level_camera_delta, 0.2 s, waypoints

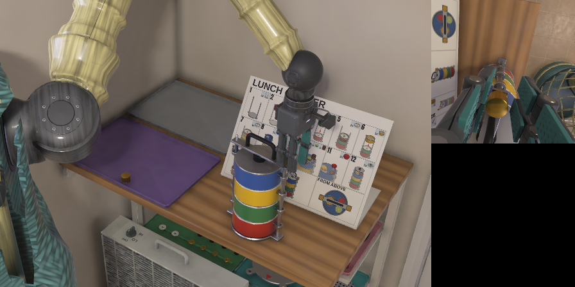R 197 855 1131, 1 100 1, -66 1 -75, 30. Base. Camera 1985, 1 59 81, 100 -2 0

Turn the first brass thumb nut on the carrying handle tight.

R505499508500441499500 B500500500
